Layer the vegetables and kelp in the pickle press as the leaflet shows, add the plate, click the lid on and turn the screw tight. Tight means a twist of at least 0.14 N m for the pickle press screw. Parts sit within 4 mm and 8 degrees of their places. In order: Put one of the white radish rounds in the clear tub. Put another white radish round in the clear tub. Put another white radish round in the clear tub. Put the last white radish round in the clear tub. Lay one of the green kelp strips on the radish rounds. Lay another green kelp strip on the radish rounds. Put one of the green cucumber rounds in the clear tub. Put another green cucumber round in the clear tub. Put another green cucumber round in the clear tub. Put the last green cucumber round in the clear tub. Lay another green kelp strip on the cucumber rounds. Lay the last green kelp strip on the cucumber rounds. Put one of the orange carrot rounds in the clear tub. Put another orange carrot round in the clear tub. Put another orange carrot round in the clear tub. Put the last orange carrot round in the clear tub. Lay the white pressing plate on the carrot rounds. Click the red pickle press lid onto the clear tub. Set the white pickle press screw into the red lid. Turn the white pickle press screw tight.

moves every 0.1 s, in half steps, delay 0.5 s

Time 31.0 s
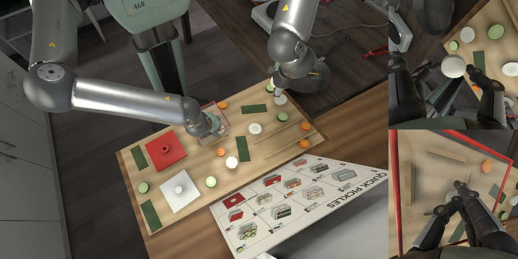C564 R497677337519590539568459561000t500523637i523510656m500532656r477510656e419572312 L560647366515587547473549417047t500534645i523403634m500469647r477403634e555534390

Rt500508493m500490500
Rt500509492
Rt500508492r500500499
Rr500501500
Rt500510490m500490499r500499500
R496500498t500507494m500489499r500499500
R496500496m500490499
R495500494t500508493m500490499
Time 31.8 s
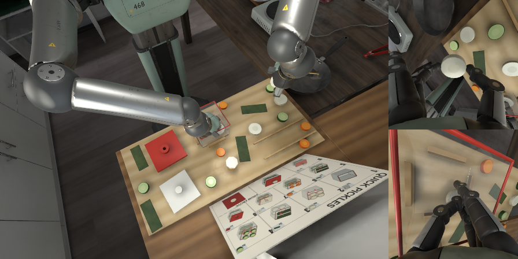C564 R497678337519590539568459561000t500524637i523510656m500533657r477510656e419572312 L560647366515587547473549417047t500534645i523403634m500469647r477403634e555534390

R495500494t500507495m500490499r500497499
Rt500508494m500488498
R498494500m500489499r500496499
R498486502m500490499r500496499
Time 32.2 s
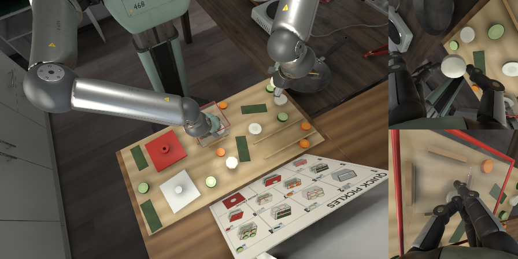C564 R496678336519590539568459561000t500523636i523510656m500532656r477511656e418572312 L560647366515587547473549417047t500534645i523403634m500469647r477403634e555534390

R498480502t500508493m500490500
R498486502t500506494r500500501
R500492502
Rt500508493r500501500
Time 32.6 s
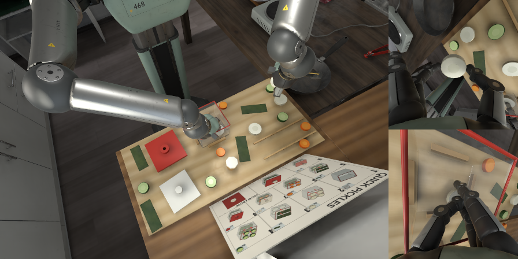C564 R496677335519590539568459561000t500524637i523510656m500532656r477510655e418572312 L560647366515587547473549417047t500534645i523403634m500469647r477403634e555534390

R500498502t500506494
Rm500489499
Rt500508493m500487499
R498492502m500489499
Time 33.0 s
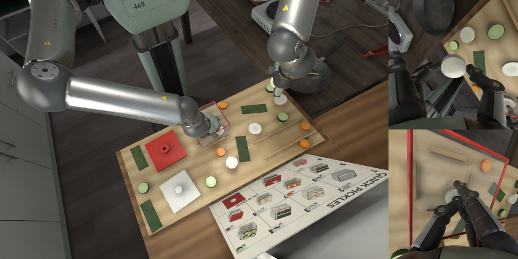C564 R496675335519590539569460561000t500524636i523510656m500533656r477509656e417570312 L560647366515587547473549417047t500534645i523403634m500469647r477403634e555534390

R494478500t500507495m500488498
R484458495498500502500t500507494m500489499e490466499 L492498501
R465434485494502503500t500508493 L480498496
R446418477488502505500t500506494 L461498489
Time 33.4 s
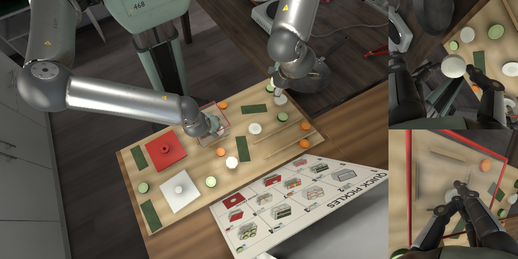C564 R496675335519590539568460561000t500524636i523510656m500532656r477509655e417570312 L560647366515587547473549417047t500534645i523403634m500469647r477403634e555534390

R432416470485502507500m500489500 L433496480
R425426466485502509500t500507493 L412496475
R415442461483502511500e447438510 L402498470
R409460456481502510500t500507494m500489499 L398498467
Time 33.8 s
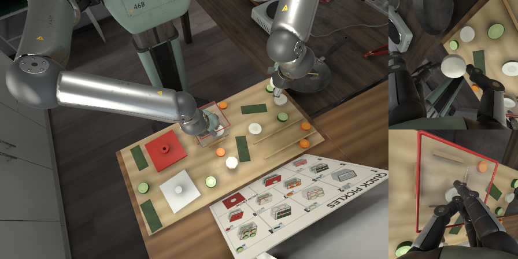C564 R492666334518591537569462561000t500525636i523510656m500533656r477509655e413563311 L559647365515587547473549417047t500534645i523403634m500469647r477403634e554534389

R406478454479502512500 L400500468
R403494456479500512500t500508494m500487498 L400500470
R403498456479500512500t500506495m500489499 L400500470
R411498458479500510500e453482512 L402506470e423512463
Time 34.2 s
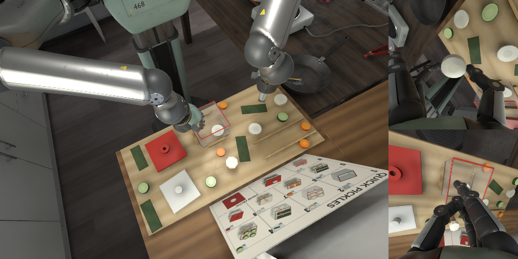C564 R476650326513596526572473564000t500524636i523510656m500533656r477509655e399549312 L541647360515587547473549417047t500534645i523403634m500469647r477403634e547535383

R423498463481500508500t500508493e459486511 L404522470e419524463
R442500475487500507500e465506505 L414542473e427546464
R469504487494500505500t500506495e482520499 L428566478500498500500e437564465
R490506495t500507494m500489499e496518496 L449582486
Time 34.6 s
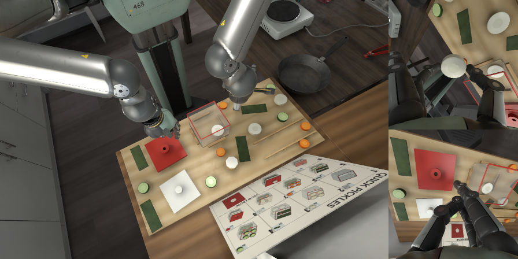C564 R455648315505599510574489566000t500525636i523510656m500532656r477509655e385543315 L519647352515587547473549417047t500534645i523403634m500469647r477403634e535539374

R500504500498500502500 L476588494
Rt500506495 L492578499
Rt500507495 L498552504
Rt500507494 L500530504
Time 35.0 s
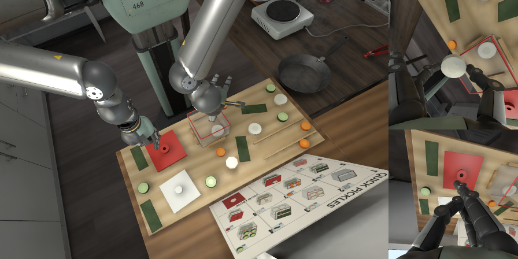C564 R442648309501600501575499566000t500525636i523510656m500533656r477509655e377544316 L500656345515587547474549417047t500534645i523403634m500469647r477403634e518547366

Rt500506495 L500512502
Rt500506494 L500502502
Rm500489500
hold
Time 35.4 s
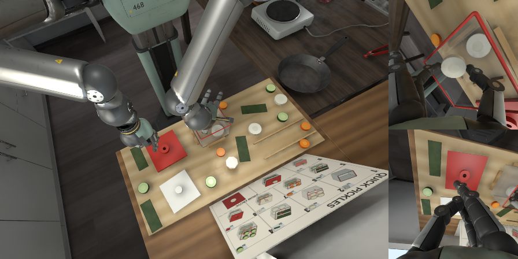C564 R442649309500600500575500566000t500525636i523510656m500533656r477509655e377544316 L496672344515587547474549417047t500534645i523403634m500469647r477403634e513560363

hold
Rm500486499
Rm500488499
R502498504m500487498 L504498504
R504498504t500508494m500489499
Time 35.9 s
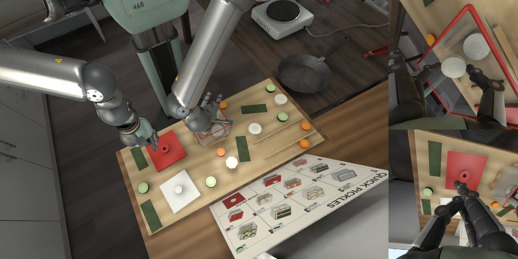C564 R442649309500600500575500566000t500525636i523510656m500534656r477509655e377544316 L496674344515587547474549417047t500534645i523403634m500469647r477403634e513562363

Rt500506495
R502498502t500507494
Rt500505495
Rt500506495
Rt500505496 L501506506
L505514510498502502500
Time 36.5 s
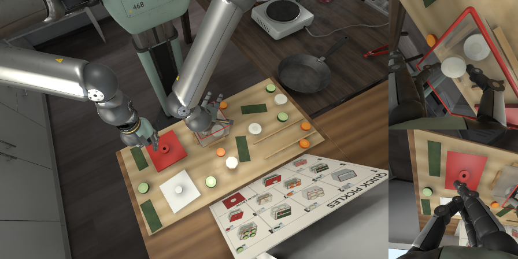C564 R442649309500600500575500566000t500525636i523510656m500533656r477509655e377544316 L497674344515587546474549417047t500534645i523403634m500469647r477403634e513562363

Rt500507494m500489499 L507520511e512524501
Rt500505495 L503520506t500497500m500505499e506530499
L502514504t500499500m500502500e498524500
Rt500505495 Lt500501500m500499500
Rm500489500
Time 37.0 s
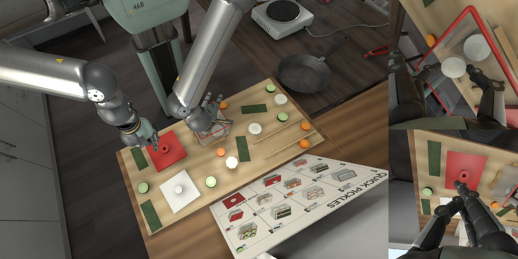C564 R442649309500600500575500566000t500525636i523510656m500533656r477509655e377545316 L497676345515588546473548417047t500534645i523403634m500469647r477403634e514562363

Lt500501500m500499500
Lt500502500m500499500
Lt500502500m500499500
Rm500487498
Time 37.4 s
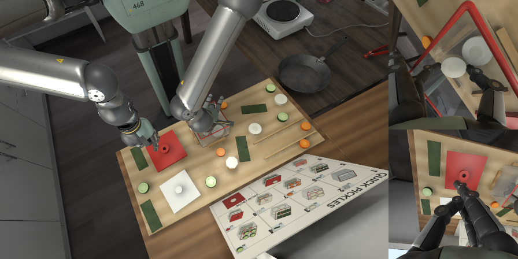C564 R442649309500600500575500566000t500525636i523510656m500533656r477509655e377544316 L497679345515588546473548417049t500535645i523403634m500468647r477403634e516566363

Rt500508493m500489499 Lt500503500
Rt500507494
hold
Rt500507494 Lt500501500i500494495m500502499r500494495
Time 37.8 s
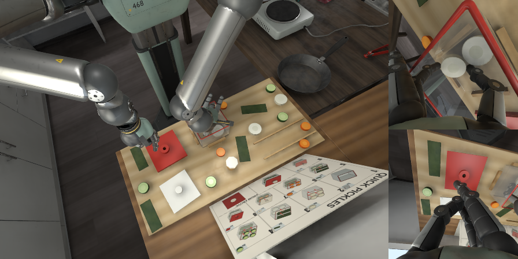C564 R442649309500600500575500566000t500525636i523510656m500533656r477509655e377544316 L497679345515588546473548417051t500535645i523403634m500467647r477403634e516566363

Rt500506495 L500500502t500499500
Rm500489499 Lt500497500i500497497m500506499r500497497
Rt500507495 L500500500t500497500i500501501r500501501
Rt500508494 L500498500t500497500i500503503r500503503
Rt500506496 L500498504t500499500i500496496m500497500r500496496
Rt500507494 L501498506i500496496r500496496
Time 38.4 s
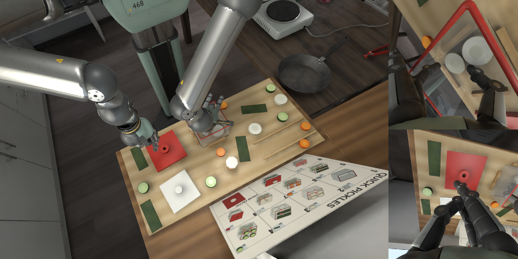C564 R442649309500600500575500566000t500525636i523510656m500533656r477509655e377544316 L497679345515588546473548416050t500536645i523400631m500468646r477400631e516566363

Rt500505496 L503498508
Rt500505495 L503498508i500498498r500498498
hold
hold
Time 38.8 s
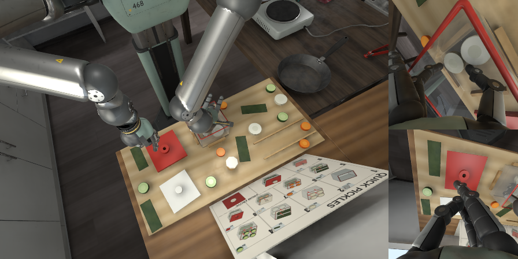C564 R442649309500600500575500566000t500526636i523510656m500534656r477509655e377544316 L497679345515588546473548417043t500533645i523402633m500472646r477402633e515567363

Rt500505495 L500498500
L498496500500500498500
L500498502
L501498506
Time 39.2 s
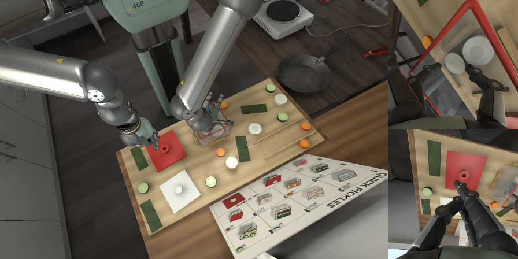C564 R442649309500600500575500566000t500525636i523510656m500533656r477509655e377544316 L497679346515588546473548417047t500533645i523398629m500469646r477398629e516566363

Rt500505496 L503498508
L503498508
hold
hold
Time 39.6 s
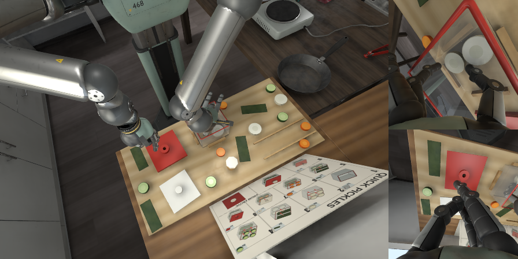C564 R442649309500600500575500566000t500525636i523510656m500533656r477509655e377544316 L497679345515588546473548417047t500533645i523398629m500468646r477398629e515566363

hold
Rt500505495 L500484504
Rm500489500 L502464504
L502436502
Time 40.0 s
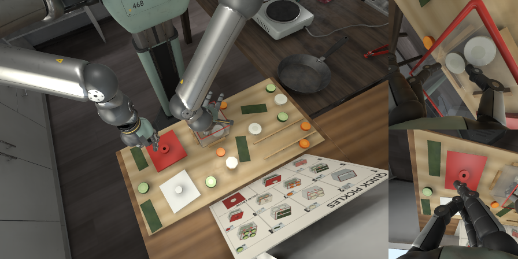C564 R442649309500600500575500566000t500525636i523510656m500533656r477509655e377544316 L498679346515588546473548417047t500533645i523398629m500468646r477398629e516566363

L504412504t500502500m500497500
L515404507498492502500t500506500m500494500
Rt500506495m500487498 L531414513496480502500t500507500m500493500e550422530
Rt500508494m500489499 L560438521490464501500e589436546
L586464529486448501500
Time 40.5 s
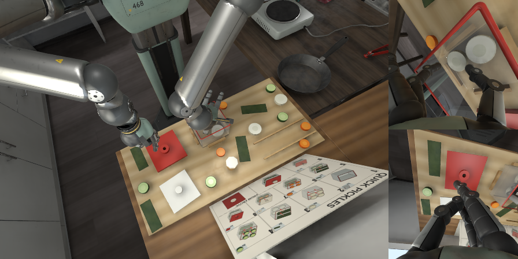C564 R442649309500600500575500566000t500525636i523510656m500533656r477509655e377544316 L498673346515588546473548417047t500533645i523398629m500468646r477398629e518560364

Rt500507494 L601486535484438501500
L607496537484434499500
L603498537484434497500
Rt500507494 L601498535482434495500
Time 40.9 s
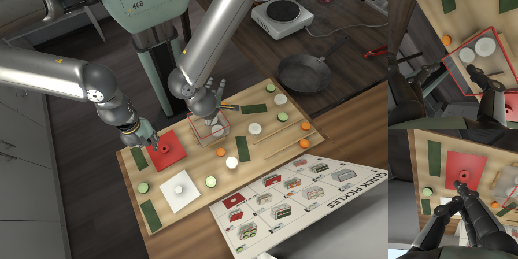C564 R442649309500600500575500566000t500524636i523510656m500532656r477509655e377544316 L502655347510589544482545413057t500538645i523398629m500463646r477398629e532545371

Rt500505496 L601498537483432491500m500500501
Rm500489499 L601498537485432489500
Rt500506495 L601500535487434487500
Rt500505496 L601506535489436487500
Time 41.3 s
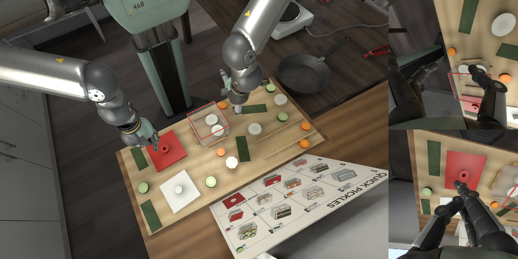C564 R443649309500600500575500566000t500525636i523510656m500533656r477509655e377544316 L524652354491594533525534409061t500540645i523398629m500461646r477398629e563545391

Rt500507494m500489499 L596524532491436485500
L588542529493440483500
L574562524495450486500
L559570519497460490500
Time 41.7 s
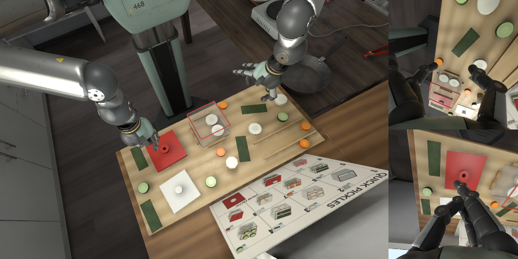C564 R442649309500600500575500566000t500525636i523510656m500533656r477509655e377544316 L546652361485598514569520431061t500540645i523398629m500461647r477398629e581548417

Rt500506495 L535558513499474492500e506542504
L513536507e504534500
L502518504500498498500e502524498
L500506502e500508496
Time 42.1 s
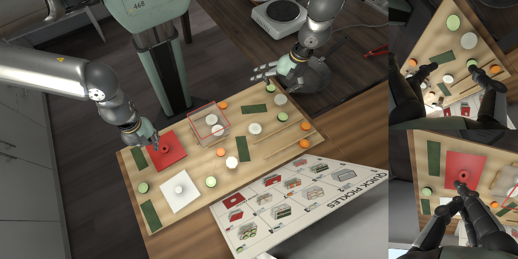C564 R443649309500600500575500566000t500526636i523510656m500533656r477509655e377544316 L567659368492600502595508469061t500540645i523398629m500461647r477398629e587556432

hold
L498496500498500500500
hold
Rm500488498
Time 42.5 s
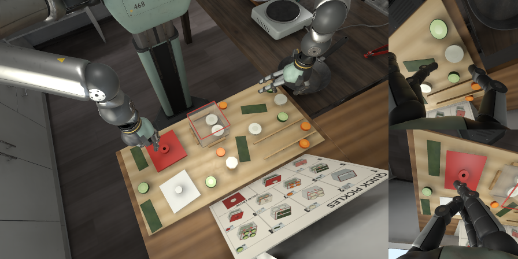C564 R443649309500600500575500566000t500526636i523510656m500533656r477509655e377544316 L574670370496600501599504484061t500540645i523398629m500461647r477398629e588563434

hold
Rm500488499
L496498500
L494498500
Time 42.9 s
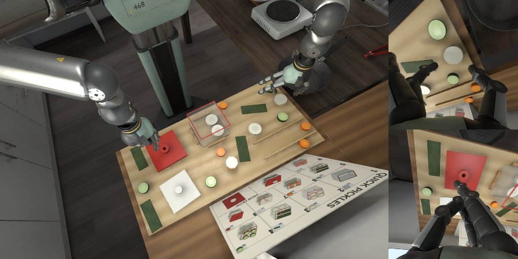C564 R443649309500600500575500566000t500526636i523510656m500533656r477509655e377545316 L574671370496600500599504485061t500540645i523398629m500461647r477398629e588563434

hold
Rt500506495m500488500
hold
hold
L499510508
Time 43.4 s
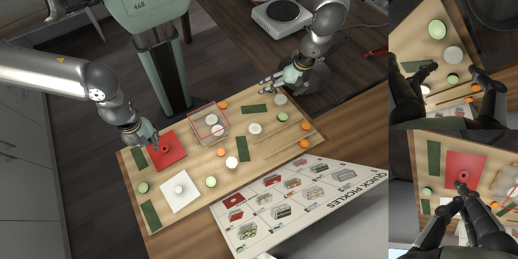C564 R443649309500600500575500566000t500526636i523510656m500534655r477509655e377545316 L574671370496600500599504485061t500540645i523398629m500461647r477398629e588563434

Rm500488499 L501522512502498500500
L499540508
L498552502
Rt500506495 L500546502
L498530502
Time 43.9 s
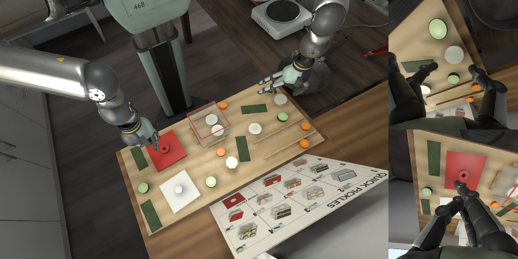C564 R443649309500600500575500566000t500526636i523510656m500534656r477509655e377545316 L573672370496600500599504485061t500540645i523398629m500461647r477398629e588563434

L498512502
hold
Rm500488498
hold
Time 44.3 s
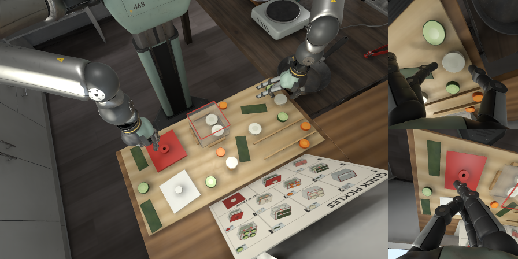C564 R443649309500600500575500566000t500526636i523510656m500534656r477509655e377545316 L574681371496600501599504486061t500540645i523398629m500461647r477398629e588568431

Rm500488499 Lt500498501m500502500
Lt500495501m500505500
Lt500491500m500509500
Rt500505495 Lt500489500m500511500
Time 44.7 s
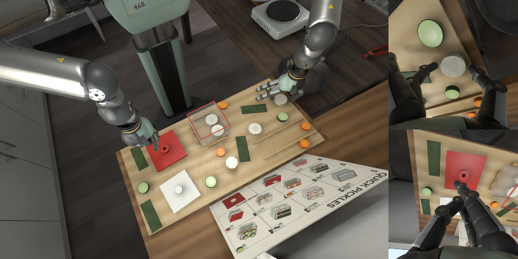C564 R443649309500600500575500566000t500526636i523510656m500533655r477509655e377545316 L574683371496600501599504486061t500540645i523398629m500461647r477398629e588569431

Rm500488500 Lt500497499i500501501m500505499r500501501
Rt500505494 Lt500497499i500504503m500505499r500504503
L498496502i500505504r500505504
Rt500506495 L496484502t500495499i500505504m500506499r500505504
L490468499i500504503r500504503
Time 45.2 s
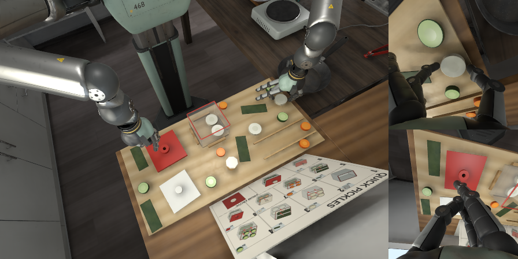C564 R443649309500600500575500566000t500526636i523510656m500534655r477509655e377545316 L574683371496600501599504486048t500534645i523398629m500468647r477398629e588569431

L473444492500502504500i500504503r500504503
L455424484501504508500e499464494
Rt500506495 L441418481501504508500i500503502r500503502e494460481
Rm500488499 L434422478503504510500
L428424476503504512500i500503502r500503502
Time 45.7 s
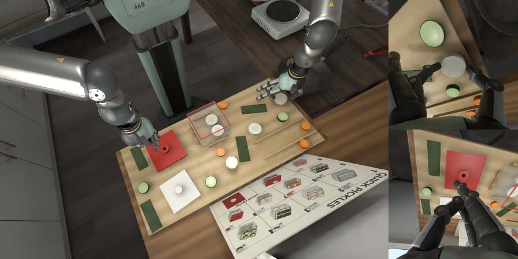C564 R443649309500600500575500566000t500525636i523510656m500534656r477509655e377545316 L573680371496600501599504486047t500533645i523403633m500468647r477403633e588568432

L426430476503504512500
L420442471503506512500
Rm500488498 L412456469503506514500
L406474468505506514500e477488440
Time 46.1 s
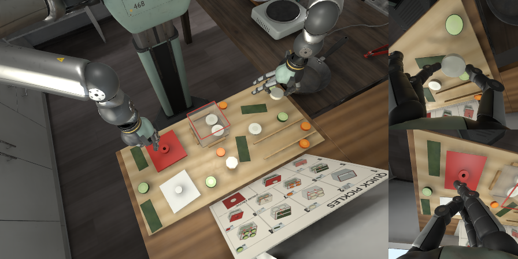C564 R442649309500600500575500566000t500525636i523510656m500534656r477509655e377544316 L561664367490599502598510483047t500533645i523406636m500468647r477406636e587560430

L404492468505506514500
Rm500488499 L403498466503506516500
L403498466503506516500
Rt500506495m500488500 L405500466503506516500
